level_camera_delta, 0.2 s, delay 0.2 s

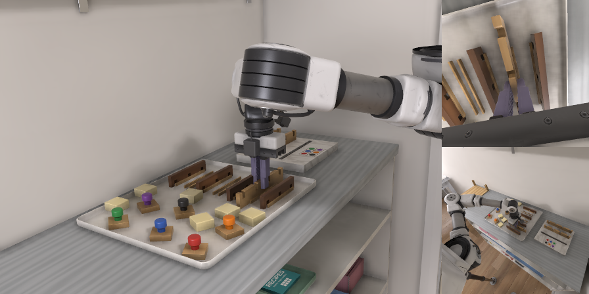R 71 401 1015, 0 100 -1, 81 0 -58, 9. Base. Camera 435, -2 29 96, 100 6 0

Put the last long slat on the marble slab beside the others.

R515456534499500500491 B500500500
